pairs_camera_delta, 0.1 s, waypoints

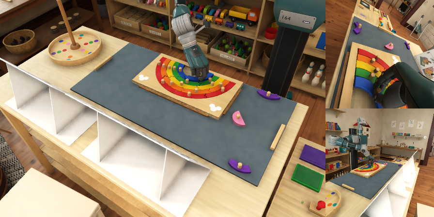R 160 -140 1116, 10 64 76, 47 64 -61, 6, tips 15 35 125, 24 55 126, 6 56 125, -10 41 63, -22 39 57. Base. Camera 780, -6 -68 -73

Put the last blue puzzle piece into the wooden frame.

position x=+0 y=+4 z=+4 grip=-6 thumb thumb_x=+1 thumb_y=+4 thumb_z=-2 index index_x=-1 index_y=-3 index_z=-1 middle middle_x=+0 middle_y=-1 middle_z=+0 ring ring_x=+0 ring_y=+0 ring_z=+0 little little_x=+0 little_y=+0 little_z=+1 | base forward=+0 left=+0 turn_left=+0.1
